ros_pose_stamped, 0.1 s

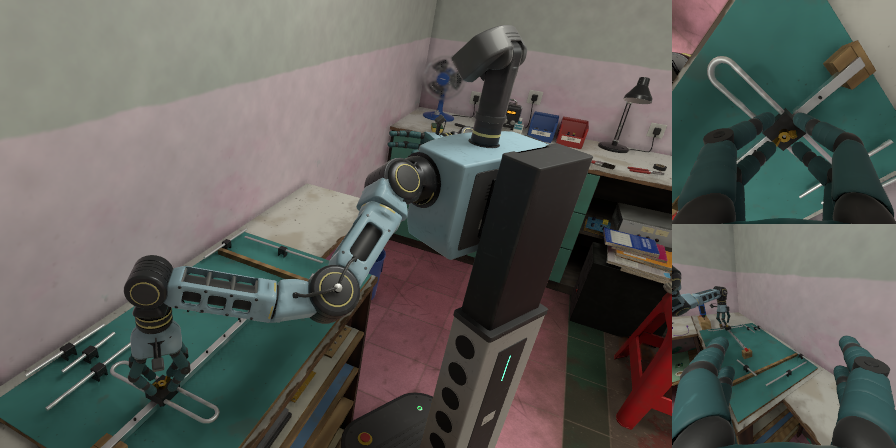R 385 -79 369, 19 98 -7, 98 -18 12, 112, tips 19 -66 131, 19 66 131, -19 66 131, -19 -66 131. L 85 730 117, 0 0 -100, 24 97 0, 18, tips 19 17 131, 19 -17 131, -19 -17 131, -19 17 131. Base. Camera -584 861 804, 71 -53 -47, -56 -83 9
right_pose: {position: {x: 0.3848, y: -0.0786, z: 0.3685}, orientation: {x: -0.536, y: -0.499, z: -0.550, w: 0.402}}
right_gripper: {position: 0.1117}
right_thumb: {thumb_x: 0.0186, thumb_y: -0.0658, thumb_z: 0.1312}
right_index: {index_x: 0.0186, index_y: 0.0657, index_z: 0.1312}
right_middle: {middle_x: -0.0186, middle_y: 0.0657, middle_z: 0.1312}
right_ring: {ring_x: -0.0186, ring_y: -0.0657, ring_z: 0.1312}
left_pose: {position: {x: 0.0846, y: 0.7297, z: 0.1169}, orientation: {x: 0.118, y: 0.993, z: 0.001, w: 0.000}}
left_gripper: {position: 0.0181}
left_thumb: {thumb_x: 0.0186, thumb_y: 0.0171, thumb_z: 0.1308}
left_index: {index_x: 0.0186, index_y: -0.0173, index_z: 0.1313}
left_middle: {middle_x: -0.0186, middle_y: -0.0165, middle_z: 0.1312}
left_ring: {ring_x: -0.0186, ring_y: 0.0171, ring_z: 0.1308}
base: {forward: 0.0000, left: 0.0000, turn_left: 0.000}

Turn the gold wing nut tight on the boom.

right_pose: {position: {x: 0.3848, y: -0.0786, z: 0.3685}, orientation: {x: -0.535, y: -0.499, z: -0.550, w: 0.403}}
left_pose: {position: {x: 0.0856, y: 0.7181, z: 0.1165}, orientation: {x: -0.198, y: 0.980, z: 0.000, w: 0.000}}
left_gripper: {position: 0.0177}
left_middle: {middle_x: -0.0186, middle_y: -0.0164, middle_z: 0.1310}
left_ring: {ring_x: -0.0186, ring_y: 0.0165, ring_z: 0.1307}
base: {forward: -0.0001, left: 0.0000, turn_left: 0.000}
